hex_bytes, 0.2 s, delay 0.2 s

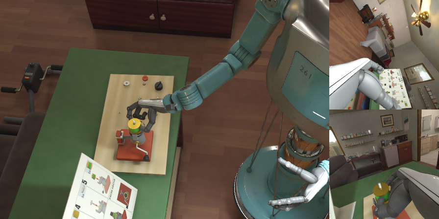R -171 1199 715, -57 59 -58, -71 0 70, 21, tips 17 21 107, 17 70 108, 6 45 63. L 252 1068 444, -97 -17 19, 24 -37 90, 96, tips 15 12 123, 21 -106 124, 4 -106 125. Camera 2159, -5 84 54, 100 6 0

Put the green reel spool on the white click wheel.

8067FE7FA800800800C1580E7E68018028277FE800800800800800800800800800000800800800800800800800800800
